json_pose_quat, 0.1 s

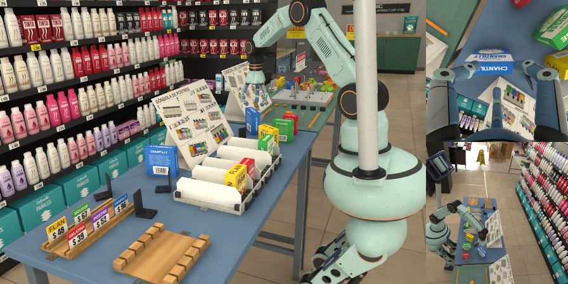R 484 -258 152, 0 0 -100, -25 97 0, 65, tips 0 -41 146, 35 20 146, -35 20 147. Base. Camera -217 1225 565, 50 -79 -35, -85 -53 -3
{"arm": {"position": [0.484, -0.258, 0.152], "rotation": [0.000, -0.127, 0.992, 0.001], "gripper": 0.065, "thumb": [0.000, -0.041, 0.146], "index": [0.035, 0.020, 0.146], "middle": [-0.035, 0.020, 0.147]}, "base": [0.000, 0.000, 0.000]}

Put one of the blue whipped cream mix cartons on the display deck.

{"arm": {"position": [0.491, -0.274, 0.144], "rotation": [0.001, -0.133, 0.991, -0.004]}}
